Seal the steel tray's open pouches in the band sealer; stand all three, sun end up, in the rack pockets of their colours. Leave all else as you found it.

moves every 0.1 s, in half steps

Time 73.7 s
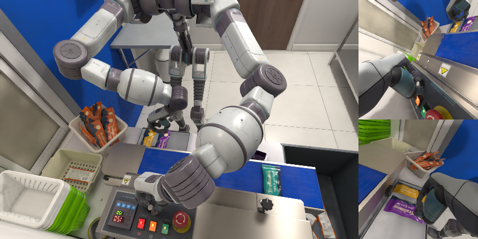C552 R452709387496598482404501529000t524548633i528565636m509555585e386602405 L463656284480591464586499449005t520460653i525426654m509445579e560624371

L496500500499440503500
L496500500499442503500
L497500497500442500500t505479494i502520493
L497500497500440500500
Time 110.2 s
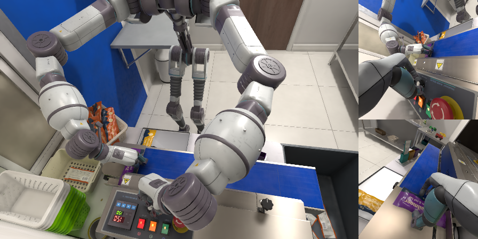C552 R429694338494599515598508481034t523520641i524592638m509556579e354599423 L463656283467590473565501424004t522460653i524425655m509445579e555612367

hold
hold
R509504501502498504500
R515504500502496510500
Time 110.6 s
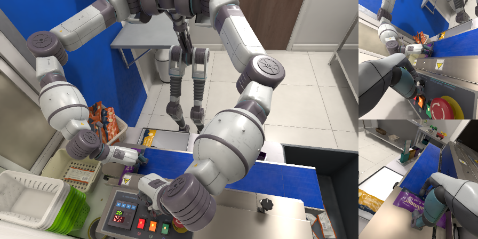C552 R430694338492599515598510482034t524519641i525592637m509556579e355599422 L463656283467591473565501424005t522460653i524425655m509445579e554612367

R522504500503496512500
R523504499502496510500
R523504499501496508500
R521504498
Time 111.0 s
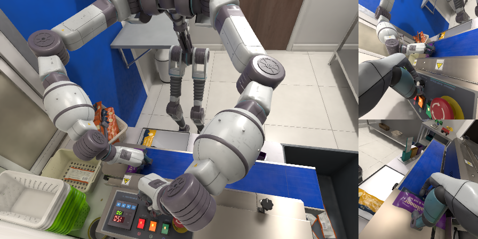C552 R434694337486598516597517485034t524518641i525591637m509556579e360596418 L463656283467591473565501424004t522460653i524425655m509445579e554612367

R519504499
R517504499
R519504499501500497500
R519504499500500496500
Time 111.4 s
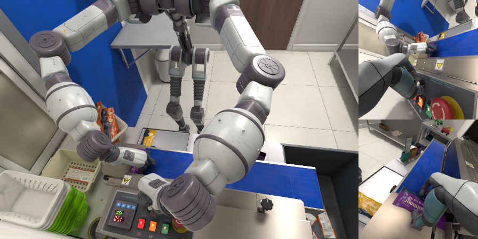C552 R437694337486598517597516485034t525518641i524591637m509556579e362597417 L463656283467591473565501424004t522460653i524425655m509445579e554612367

R519504499498500494500
R519504499498500494500
R519504499500500494500
R521504498500500494500t499509499i500496499
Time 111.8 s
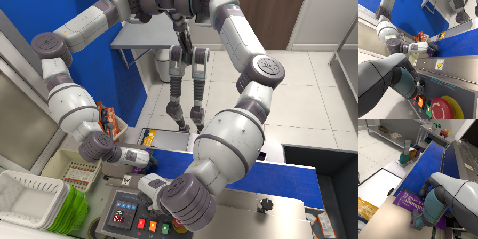C552 R440694336489598516598513484034t525519641i524591637m509556579e363598416 L463656283467591473565501424004t522460653i524425655m509445579e554612367

R521500498t500503500i500499500
R521498498t500500501i500500501
R523494497t500499502i500501502
R520492496t499499502i500501503
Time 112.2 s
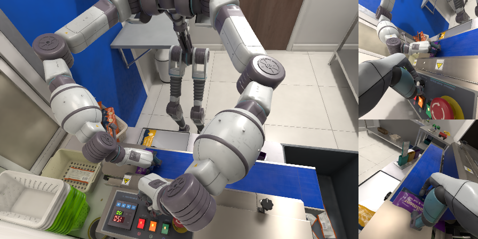C552 R444694335491598516598512484036t525517642i524592639m509556579e365599415 L463656283467591473565501424004t522460653i524425655m509445579e554612367

R518492497t498498503i499502503
R518490497t498497505i498504506m500499504
R518482497t498495508i498507510m500500507
R516472497t497495508i498509512m500500507
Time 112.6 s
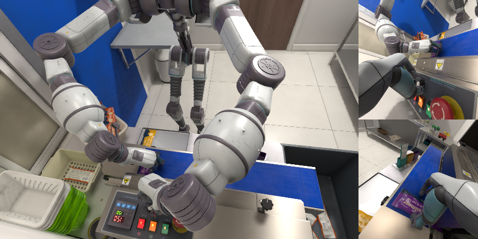C552 R448691334491598516598512484044t523513649i522599649m509555584e367598414 L463656283467591473565501424004t522460653i524425655m509445579e554612367

R513462499t499497506m500500508
R511458500t502500502i500504504m500499506
R506472500t503500501i500502501m500499506
R503490501
